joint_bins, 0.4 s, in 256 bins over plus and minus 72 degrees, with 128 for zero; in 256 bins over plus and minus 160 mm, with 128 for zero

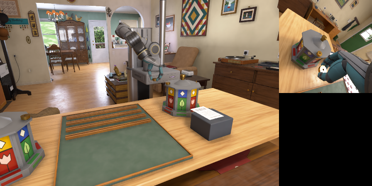R joints 90 60 76 93 -26 57 -66, 460 -193 186, 0 -1 -100, 67 74 -1, 17, tips 13 23 104, 20 53 105, 6 53 105. Torso joints 582. Base. Camera 1178 -589 381, -87 38 -32, 40 92 -2

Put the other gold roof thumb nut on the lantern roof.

114 132 131 116 128 148 112 7 128 128 128 128 128 128 128 128 128 128 128 128 128
